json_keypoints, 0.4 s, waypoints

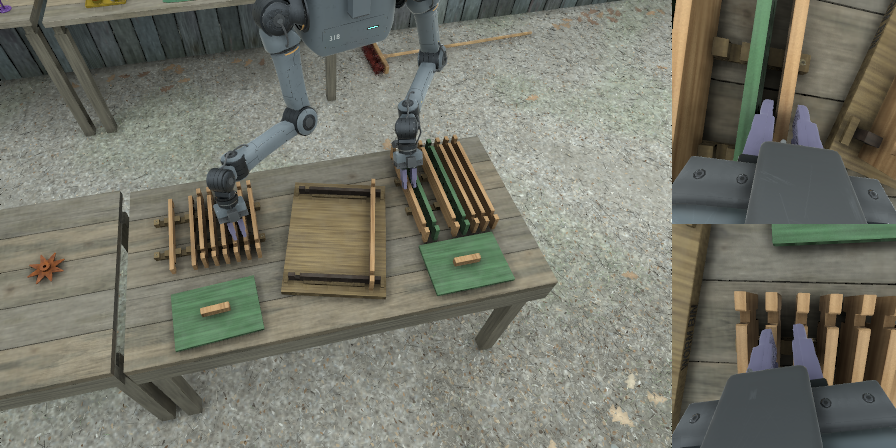R 370 -546 100, 34 0 -94, 0 -100 0, 21. L 398 85 72, 49 -10 -87, -21 -98 0, 24. Base. Camera 1284 -613 1390, -52 24 -82, 41 91 0
{"right": {"points": [328.7, -545.8, 212.7, 369.9, -525.6, 99.9, 369.7, -566.9, 100.0]}, "left": {"points": [338.9, 97.4, 176.0, 392.9, 63.6, 72.0, 402.2, 106.3, 72.1]}, "base": [0.0, 0.0, 0.000]}

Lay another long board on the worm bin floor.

{"left": {"points": [339.1, 97.1, 176.2, 395.7, 75.0, 72.3, 399.9, 94.6, 72.3]}, "base": [0.0, -0.1, 0.000]}
